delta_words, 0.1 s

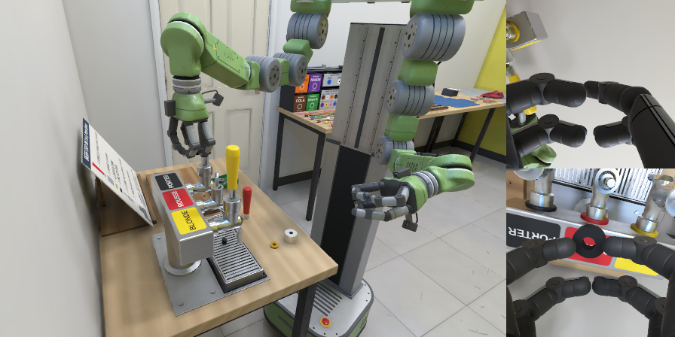R -136 280 622, 0 100 1, 67 1 -74, 20, tips 18 -19 131, 18 18 132, -18 8 128, -18 -8 129. L 218 312 458, -91 16 -39, 32 -34 -88, 0, tips 0 0 146, 18 -11 108, -18 -11 108, -18 11 108. Base. Camera 605, 2 45 89, 100 -4 0

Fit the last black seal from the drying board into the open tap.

R right 31 down 1 away 6 cw 10 close 15t500504498i500494498m500501500r500498501 L away 1t500499500i500499501m500499500r500500501 B500500500
